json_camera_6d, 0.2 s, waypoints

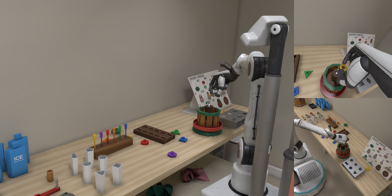R 396 -17 1811, -38 89 27, -16 -35 92, 14, tips 24 41 155, 25 88 157, 9 63 89, -14 61 80, -31 60 73. Base. Camera 734, 2 -96 -29
{"arm": {"position": [0.396, -0.017, 1.811], "rotation": [-0.912, -0.304, -0.277, -0.163, -0.351, 0.922], "gripper": 0.014, "thumb": [0.024, 0.041, 0.155], "index": [0.025, 0.088, 0.157], "middle": [0.009, 0.063, 0.089], "ring": [-0.014, 0.061, 0.080], "little": [-0.031, 0.060, 0.073]}, "base": [0.000, 0.000, 0.000]}

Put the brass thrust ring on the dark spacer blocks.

{"arm": {"position": [0.403, -0.003, 1.816], "rotation": [-0.914, -0.300, -0.272, -0.163, -0.342, 0.926], "gripper": 0.000, "thumb": [0.025, 0.048, 0.152], "index": [0.026, 0.081, 0.154], "middle": [0.009, 0.064, 0.090], "ring": [-0.014, 0.061, 0.079], "little": [-0.031, 0.059, 0.073]}, "base": [0.000, 0.000, 0.000]}
